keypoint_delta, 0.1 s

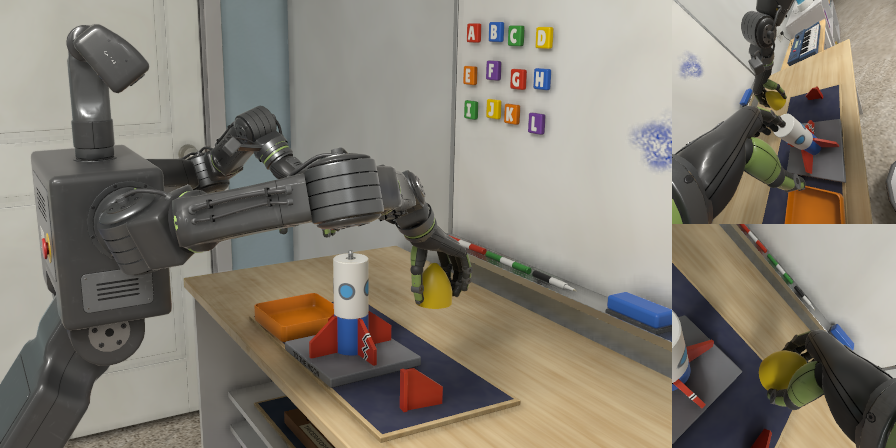R 168 474 1335, -1 100 0, 74 1 68, 58, tips 16 13 125, 21 86 125, 4 85 125, -13 78 121, -28 81 109. L -62 384 1444, 8 100 -5, -85 9 52, 87, tips 15 4 124, 21 -98 126, 4 -98 125, -13 -98 121, -28 -98 106. Base. Camera 643, 0 25 97, 100 1 0

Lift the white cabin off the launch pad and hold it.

R533541483506499516494499484t501515498i500490500m500496499r500500500l500500500 L554500474492494503487507512t500500500i500500500m501501500r500500500l500500500 B500500500
